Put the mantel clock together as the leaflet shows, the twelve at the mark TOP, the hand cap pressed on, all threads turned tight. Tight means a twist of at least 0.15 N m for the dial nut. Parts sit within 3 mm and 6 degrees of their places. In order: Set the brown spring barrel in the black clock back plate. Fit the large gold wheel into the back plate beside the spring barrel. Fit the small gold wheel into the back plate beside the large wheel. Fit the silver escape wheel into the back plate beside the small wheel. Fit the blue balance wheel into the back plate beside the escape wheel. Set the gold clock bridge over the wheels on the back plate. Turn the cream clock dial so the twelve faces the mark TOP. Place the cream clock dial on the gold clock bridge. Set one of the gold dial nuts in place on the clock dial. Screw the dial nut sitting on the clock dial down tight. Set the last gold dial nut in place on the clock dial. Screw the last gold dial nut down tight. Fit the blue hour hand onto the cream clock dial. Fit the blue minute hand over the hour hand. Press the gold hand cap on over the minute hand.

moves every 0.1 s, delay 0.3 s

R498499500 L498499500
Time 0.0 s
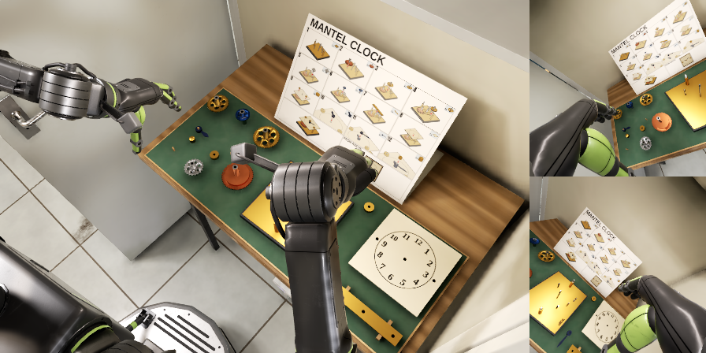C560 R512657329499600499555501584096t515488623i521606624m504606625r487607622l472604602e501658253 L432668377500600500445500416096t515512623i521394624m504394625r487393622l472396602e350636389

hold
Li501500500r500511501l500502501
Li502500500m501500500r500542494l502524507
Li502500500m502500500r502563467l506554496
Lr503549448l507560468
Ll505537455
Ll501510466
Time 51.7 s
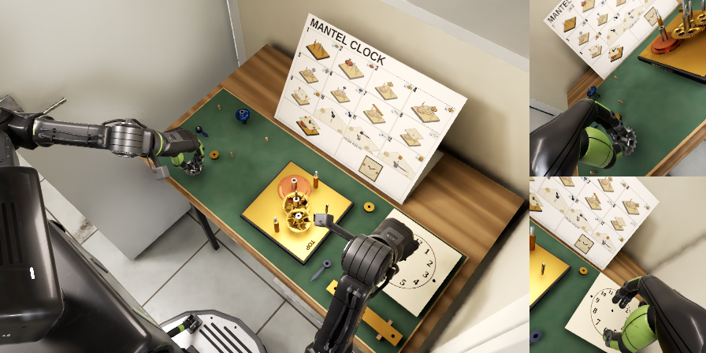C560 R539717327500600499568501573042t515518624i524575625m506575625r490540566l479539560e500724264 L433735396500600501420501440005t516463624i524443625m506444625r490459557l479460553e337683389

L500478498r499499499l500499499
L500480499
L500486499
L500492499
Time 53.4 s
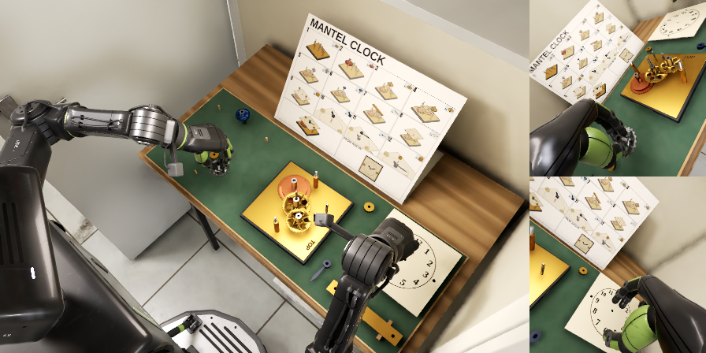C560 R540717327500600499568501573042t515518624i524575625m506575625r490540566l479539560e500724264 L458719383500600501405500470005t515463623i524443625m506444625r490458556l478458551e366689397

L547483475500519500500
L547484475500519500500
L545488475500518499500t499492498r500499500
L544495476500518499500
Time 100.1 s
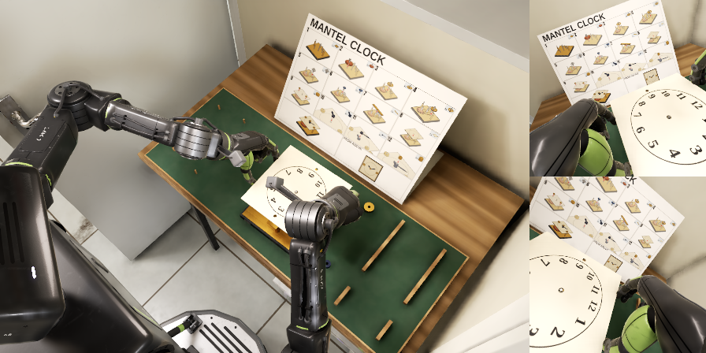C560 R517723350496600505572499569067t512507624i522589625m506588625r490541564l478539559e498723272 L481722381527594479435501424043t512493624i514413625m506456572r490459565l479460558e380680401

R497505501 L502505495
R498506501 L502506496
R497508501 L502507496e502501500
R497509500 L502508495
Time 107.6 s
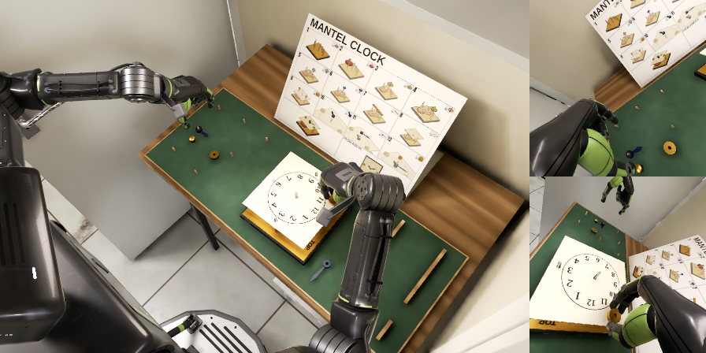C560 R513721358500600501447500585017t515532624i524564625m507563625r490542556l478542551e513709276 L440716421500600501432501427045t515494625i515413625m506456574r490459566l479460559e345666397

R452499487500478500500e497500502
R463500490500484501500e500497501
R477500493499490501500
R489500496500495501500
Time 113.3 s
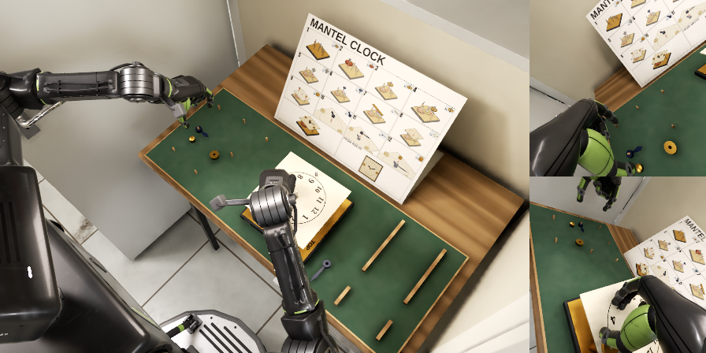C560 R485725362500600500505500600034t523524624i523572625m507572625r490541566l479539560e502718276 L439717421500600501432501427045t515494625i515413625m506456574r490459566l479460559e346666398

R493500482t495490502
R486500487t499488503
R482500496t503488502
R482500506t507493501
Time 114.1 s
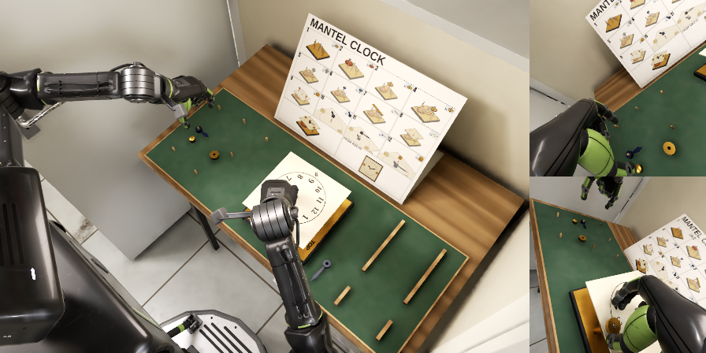C560 R483725356500600500505500600045t511513625i523572625m507572625r490541566l479539560e502720273 L440716421500600501432501427045t515494625i515413625m506456574r490459566l479460559e346666397

R518498501t496511499
R518499492
R512500484t491501500
R503501480t492495501
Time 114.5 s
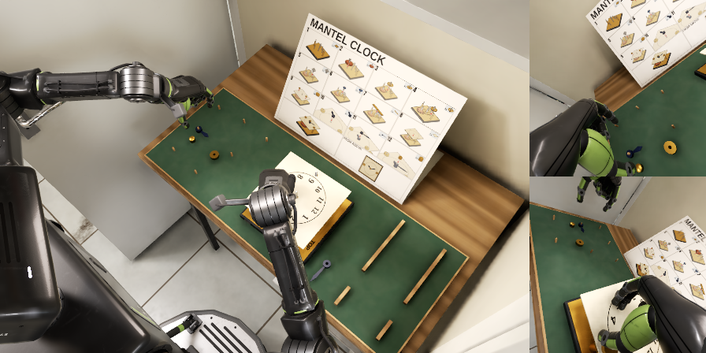C560 R485725362500600500505500600036t524521624i523572625m507572625r490541566l479539560e502718276 L439717421500600501432501427045t515494625i515413625m506456574r490459566l479460559e346666398

R493500482t494490502
R486500487t498487502
R482500496t502488502
R482499506t506492501
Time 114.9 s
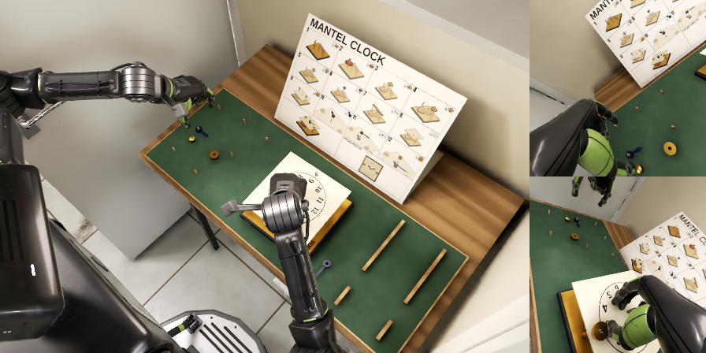C560 R489725356500600501505499600026t512531622i523572625m507572625r490541566l479539560e504719271 L440716421500600501432501427045t515494625i515413625m506456574r490459566l479460559e346665398

R489498514t508499501
R498499517t507504500
R507499515t505509500
R514498511t500512499
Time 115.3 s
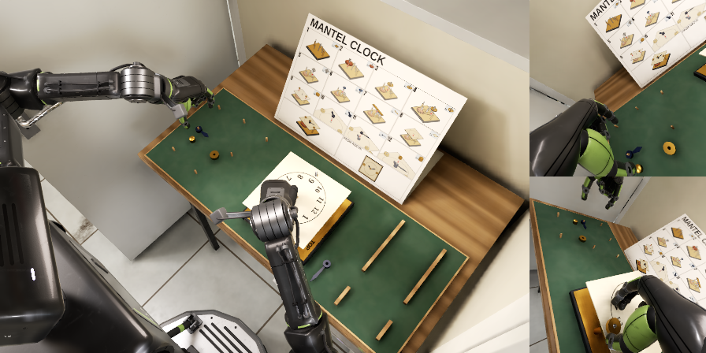C560 R483725356500600500505500600045t511512625i523572625m507572625r490541566l479539560e502720274 L440716421500600501432501427045t515494625i515413625m506456574r490459566l479460559e346666397

R518498502t496512499
R518499492t493508499
R512500484t491501500
R503500480t491496500
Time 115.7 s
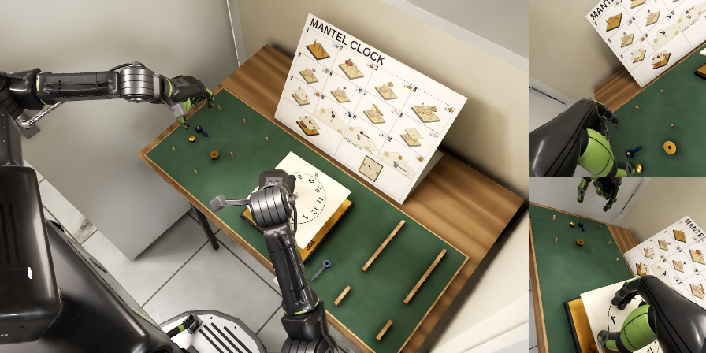C560 R485725362500600500505500600037t524521624i523572625m507572625r490541566l479539560e502718276 L439717421500600501432501427045t515494625i515413625m506456574r490459566l479460559e346666398

R494500481t492490501
R486499485t496485503
R482500495t501485503
R481501505t507487503
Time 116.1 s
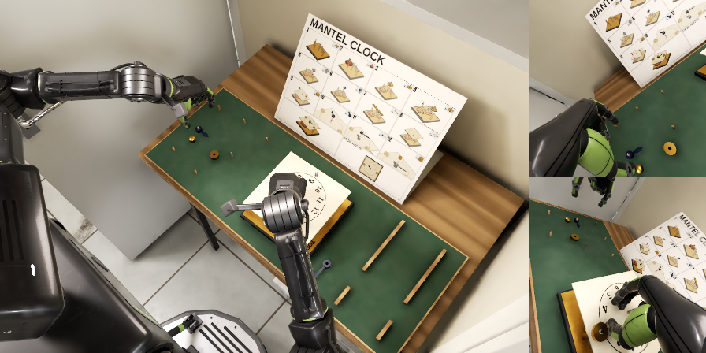C560 R489725357500600501505499600022t512535621i523572625m507572625r490541566l479539560e504719271 L440717421500600501432501427045t515494625i515413625m506456574r490459566l479460559e346665398

R488501515t509495501
R497499519t507502500
R508499516t504505500
R516499511t500508500
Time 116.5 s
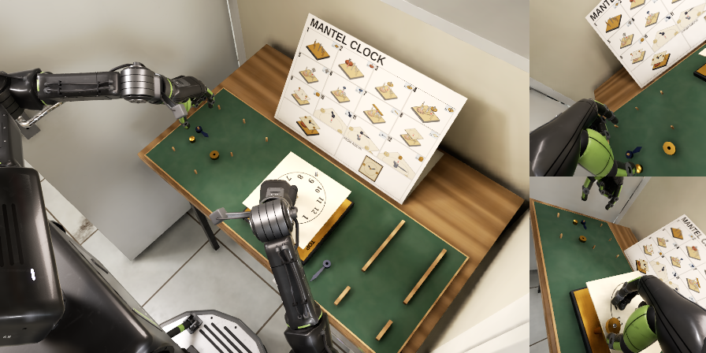C560 R483725356500600500505500600044t512514625i523572625m507572625r490541566l479539560e501720274 L440716421500600501432501427045t515494625i515413625m506456574r490459566l479460559e346666397

R520499500t496508499
R521499490t493509499
R518499482t488508499
R512499478t483504500
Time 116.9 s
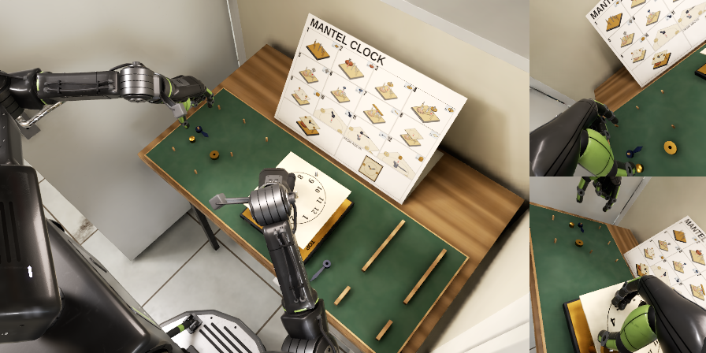C560 R485725362499600500505500600043t527514625i523572625m507572625r490541566l479539560e502718276 L439717421500600501432501427045t515494625i515413625m506456574r490459566l479460559e346666398

R502499477t479498501
R496499479t476490503
R496501482t475484504
R500503487499496499500t479488503m500501500
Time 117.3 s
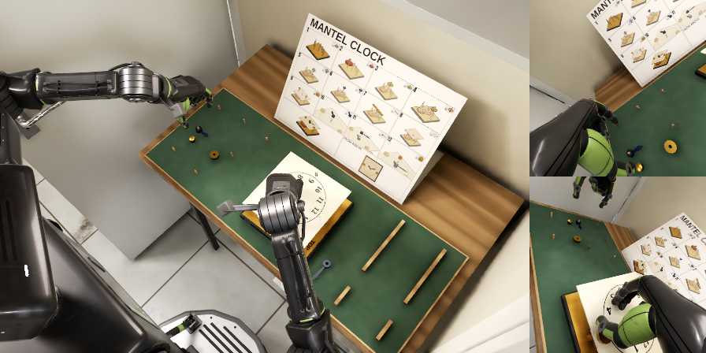C560 R487725357499600501506499600023t535534621i523572625m507572625r490541566l479539560e504719270 L439717421501600501432501426045t515494625i515413625m506456574r490459566l479460559e346666398

R502504494499480499500t493500501i500498500m499498500l500500499
R500501498499462500500t504509498i500496499m499496499r500500498l500501498
R499499499500454500500t505500500i500498500m500498500r500500501l501500500e516485502
R499498499501453500500r500500501
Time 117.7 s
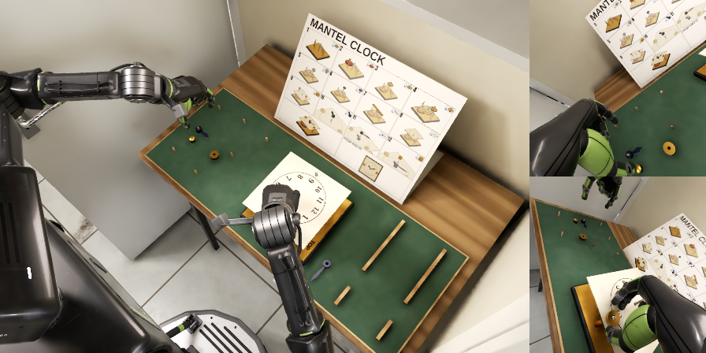C560 R486725350500600500500500600035t510523624i523572625m507572625r490541566l479539560e505719267 L440716421500600501432501427045t515494625i515413625m506456574r490459566l479460559e346666398

R500498498501453500500l500500501
R501499498500456501500
R500499498500472501500
R500498499
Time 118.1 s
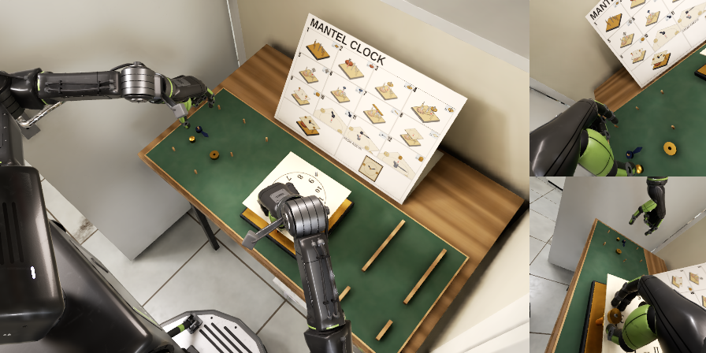C560 R486725351500600500439500579030t515525624i523570625m506570625r490540566l479539559e512712270 L440716421500600501432501427045t515494625i515413625m506456574r490459566l479460559e346666398

hold
R500499498500500500500
hold
hold
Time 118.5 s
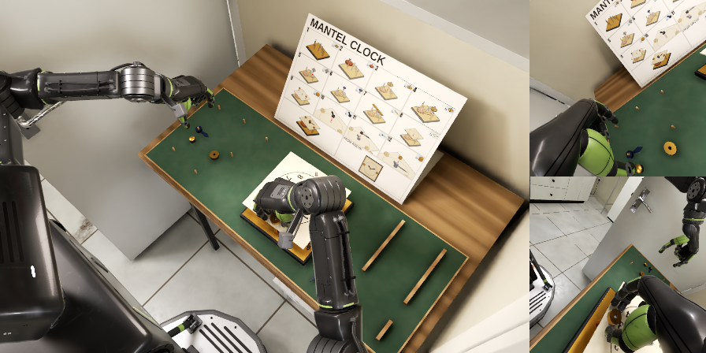C560 R486725351499600500416499554031t515524624i523570625m506570625r490541566l478539559e513709274 L440716421500600501432501427045t515494625i515413625m506456574r490459566l479460559e346666398

hold
Rt500505500i500495500m500495500
Rt500511500i500489500m500489500
Rt500503500i500498500m500499500
Rt502514496i499494498m499495498r500500498l501500499
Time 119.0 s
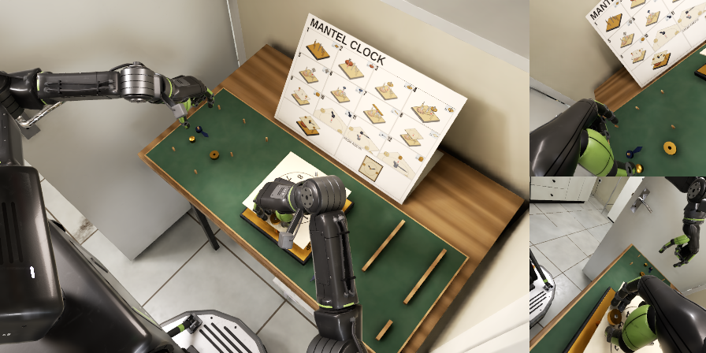C560 R486725351499600500416499554031t515524624i523570625m506570625r490541566l478539559e513709274 L440716421500600501432501427045t515494625i515413625m506456574r490459566l479460559e346666398

Rt503528488i498488495m499488494r500500497l501500497
Rt505537482i498482493m499483492r500500497
R499499499500502500500t504528488i498486495m500487494r500500497l501500497
R499499499500511500500t504526489m500488495r500500497
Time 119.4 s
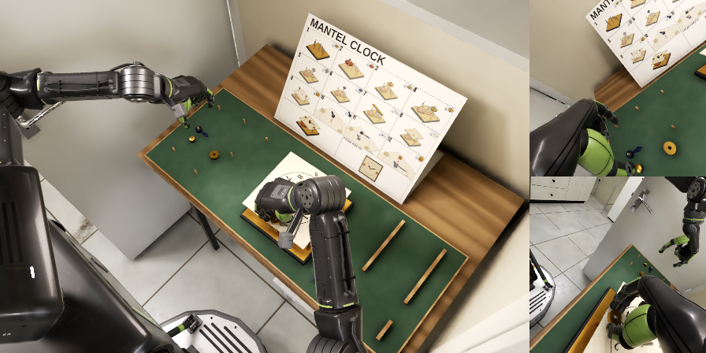C560 R486725351499600500416499554018t515531624i523563625m506564624r490541565l479539559e513709273 L440716421500600501432501427045t515494625i515413625m506456574r490459566l479460559e346666398

R499498499501521500500t504530487i497486495m500486494r500500497l500500498
R499498499501525500500t505533484i497484494m499484493r500500497l500500498e495511488
R499499499500526500500t504530486i497486495m500486494l500500498
R500499500500527500500t505533484i497484494m500484493r500501497l500501498
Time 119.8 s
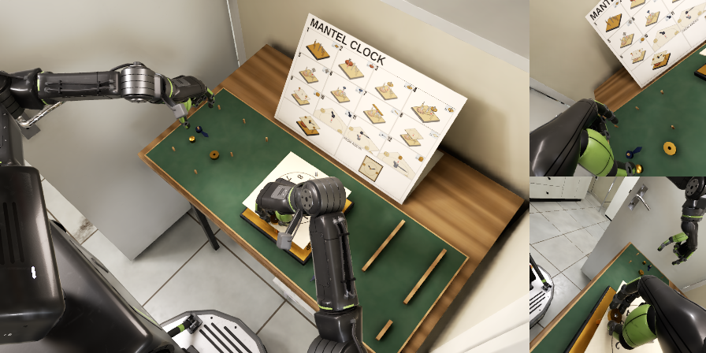C560 R486726351499600500422499563015t515532623i524562624m506563624r490540561l479539555e512711271 L440716421500600501432501427045t515494625i515413625m506456574r490459566l479460559e346665397

R500498500500527500500l500501498
R500498500500527500500
R500499500500527500500r499501499l500501499
R500499500501526499500
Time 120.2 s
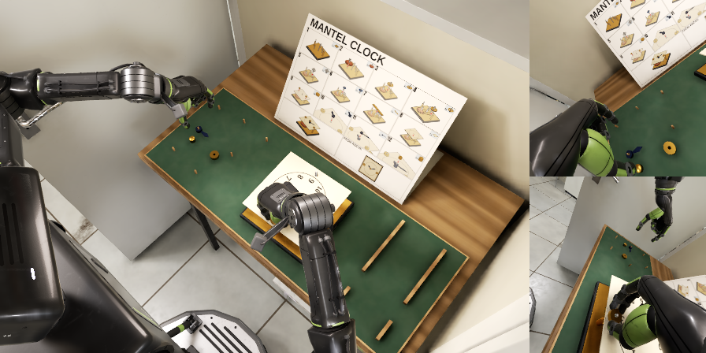C560 R486726350499600500452499588015t514533623i524562624m506563624r490541558l479540553e510715267 L440716421500600501432501427045t515494625i515413625m506456574r490459566l479460559e346666398

R500498500500527499500
R501499500500527500500m499484492r500501499l500501499
R501499500500527500500
R501499500500527499500t509534484r500501499
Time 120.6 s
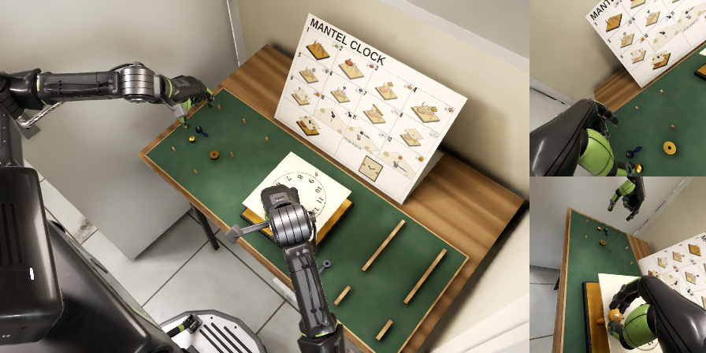C560 R485726351500600501488499599015t513533623i525562624m506563624r490542557l478541551e506719266 L440716421500600501432501427045t515494625i515413625m506456574r490459566l479460559e346666398

R502499500500527499500
R502499499500527500500
R503498499499526500500
R504498498499517499500e495499511
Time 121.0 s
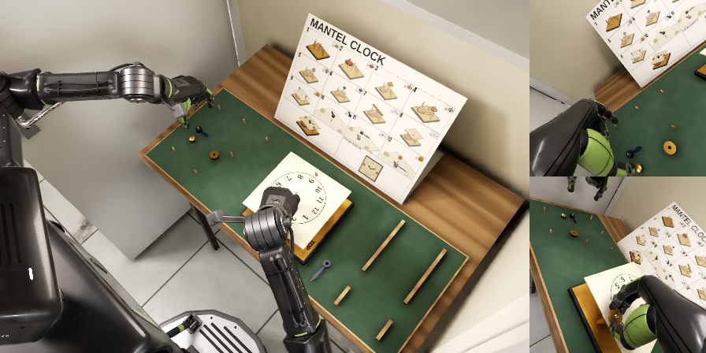C560 R485726351500600501527500596015t511533623i524560624m505564624r490543556l478542550e501722270 L440716421500600501432501427045t515494625i515413625m506456574r490459566l479460559e346666398

Ri497489495m501482491e502497504
R504499497500502499500
hold
Rt505526490i498491497m498486494
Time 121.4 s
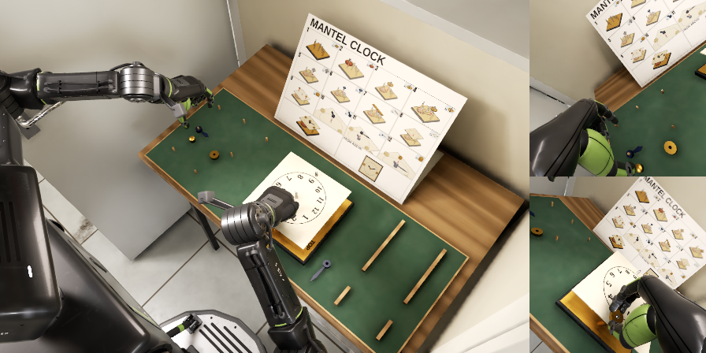C560 R484726351500600500553500585014t514533623i524559624m505565625r490543556l478542550e498722274 L439716421501600501432501427045t515494625i515413625m506456574r490459566l479460559e346666398

Rt501509497i499496499m499495498
Rt500499500i500501500m500501500
Rt500497500i500503500m500503500
R503499498t500496500i500504500m500505500
Rt500493500i500507500m499506500r500498504l500498504
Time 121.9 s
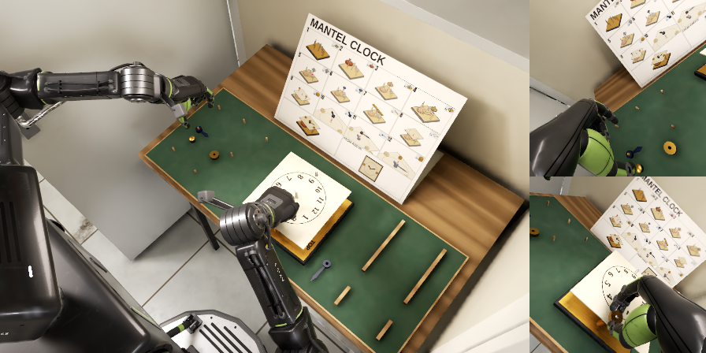C560 R485726351500600501554499584016t515532624i523560624m507565625r490543556l478542550e498722274 L440716421500600501432501427045t515494625i515413625m506456574r490459566l479460559e346666398

Rt500493500i500508500m499501500r500499503l500499503
Rt500496501i500505501r500498506l501498505
R499499498500497500500t500500501i500501501r500499504l501499502
R500499498500484500500m500500501l500500502
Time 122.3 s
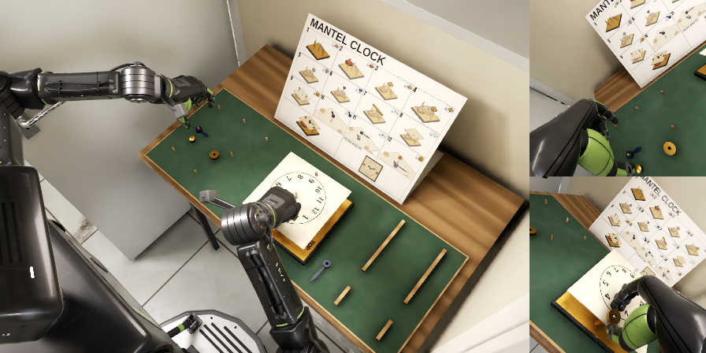C560 R486725351500600500554500584029t515526624i523567624m507571625r490541558l478541553e498722274 L440716421500600501432501427045t515494625i515413625m506456574r490459566l479460559e346666398

R500499498500471500500r500500502l500500502
R501499498500464500500r500500502
R501499498500462500500r500500502
R500499498500462501500r500500502l500500502
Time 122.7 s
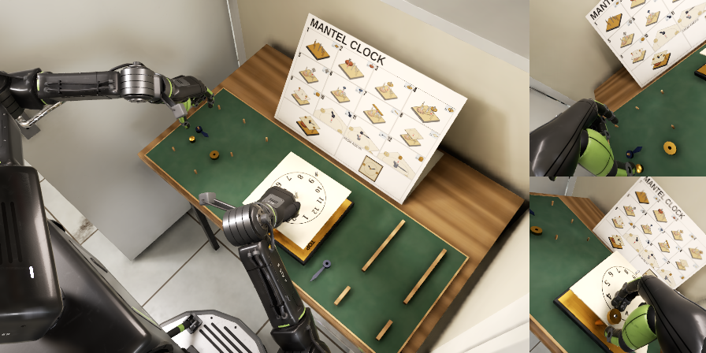C560 R485726351500600500540500591031t515524625i523570625m506570625r490540562l478540556e501721271 L440716421501600501432501427045t515494625i515413625m506456574r490459566l479460559e346666398

R500499499501465501500t500507500i500494500m500493500r500500502l501500502
R500499499501478501500t500513500i500488500m500487500
Rt500509500i500488500
Rt501514495i499495498m500494496r500500499l500500499
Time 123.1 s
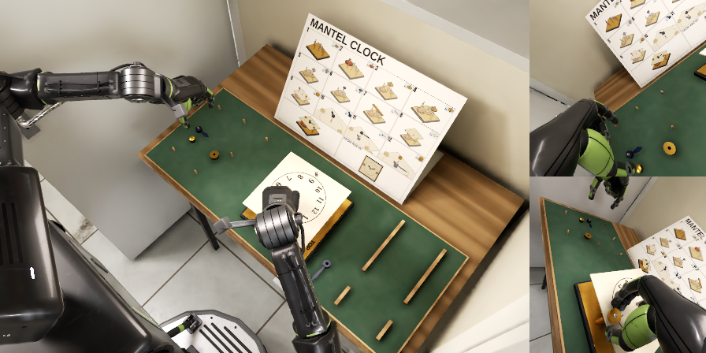C560 R485726351500600500487500599030t515524625i523569625m506569626r490540565l478539558e509716266 L440716421500600501432501427045t515494625i515413625m506456574r490459566l479460559e346666398

R500500498500500500500t503529487i498491495m499489492r500500497l500500497
Rt504532485i498489495m499487492
R500499498500502500500t504531486i498487495m499486493r500500497l501500497
R499498499500511500500t504534483i497484493m500484492r500500497
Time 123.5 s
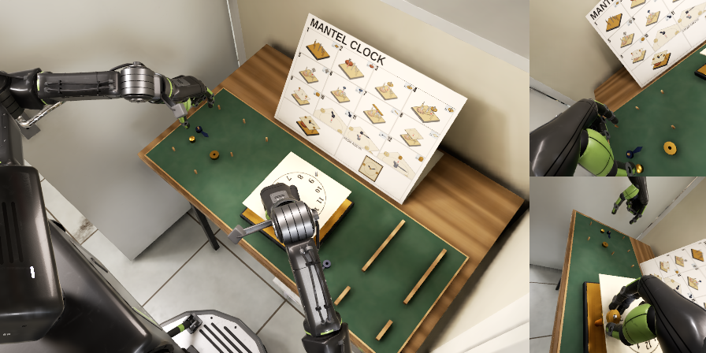C560 R486725351500600500474500597017t515531625i524562625m506563626r490540565l479539559e510715265 L440716421500600501432501427045t515494625i515413625m506456574r490459566l479460559e346666398

R499498500500522500500t503530486i497484494m500485493l501501498
R499498500501527500500t503525489i497487495m501488494r500500497l500500498
R500498500501529500500t506529487i497487495m500486494l500500498
R501498500500529500500t509533484i497486494m500484492r500501497l500500498
